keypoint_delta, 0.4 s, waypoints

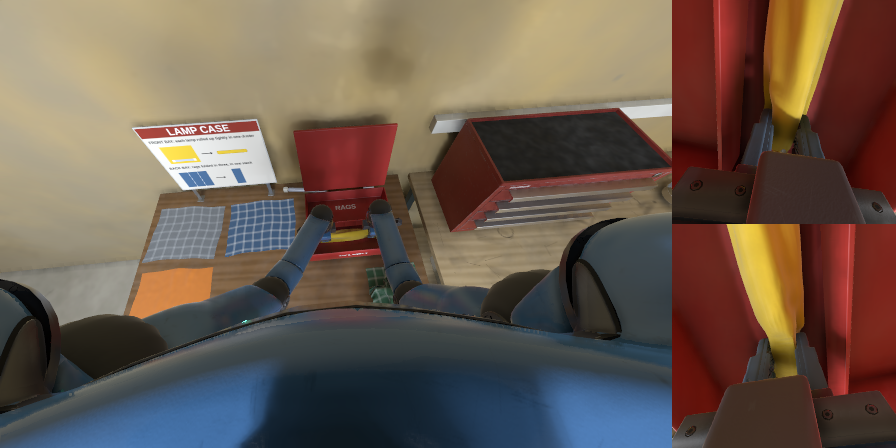R 151 890 416, 0 100 9, -11 -9 99, 26. L -47 893 396, 1 100 9, 10 9 -99, 25. Base. Head -6 63. Camera 920, 0 89 46, 100 0 0

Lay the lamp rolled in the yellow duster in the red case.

R502502500500501483497498515 L500500500502501483499498517 B500499500
